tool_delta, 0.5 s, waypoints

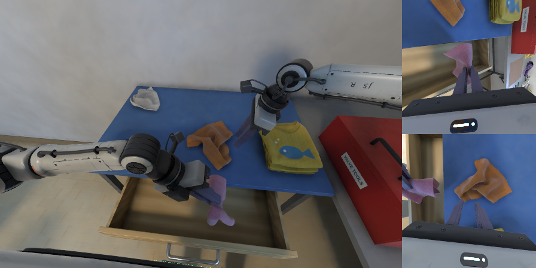R 131 416 342, -30 95 7, 26 1 97, 35. L 36 454 149, 58 81 -6, 81 -58 -8, 11. Base. Head 6 49. Camera 1318, 0 75 66, 100 0 0

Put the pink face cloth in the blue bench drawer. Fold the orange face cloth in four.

R501508500499500500499 L498541590498500500495 B500500500 E499500
